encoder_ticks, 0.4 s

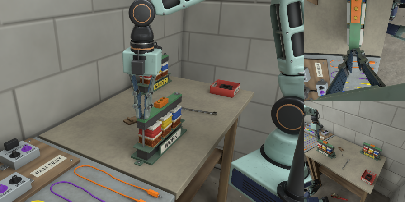R joints -12 11 43 102 -9 69 106, 308 327 172, 1 0 -100, -74 -67 -1, 12. Torso joints 220. Base. Camera -319 717 530, 76 -51 -40, -56 -83 0
1909,2176,2534,3214,1951,2834,3249,12,220,0,0,2048

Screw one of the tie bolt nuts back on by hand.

1870,2168,2483,3217,1968,2830,3797,0,221,0,0,2048
